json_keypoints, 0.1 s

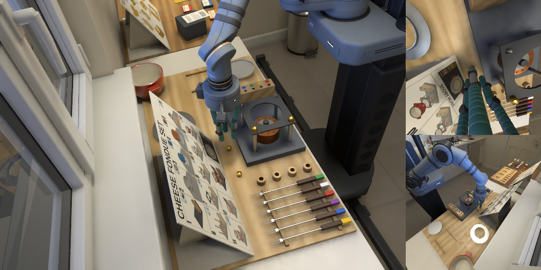R 546 230 890, 0 -1 -100, -90 -43 1, 28. Base. Camera 694 929 1662, -7 -68 -73, -96 24 -13
{"arm": {"points": [546.4, 230.6, 1010.4, 567.7, 240.4, 890.3, 524.1, 219.5, 890.6]}, "base": [0.0, 0.0, 0.000]}

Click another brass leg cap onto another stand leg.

{"arm": {"points": [545.3, 231.0, 981.3, 567.5, 241.4, 861.4, 523.8, 220.5, 861.3]}}
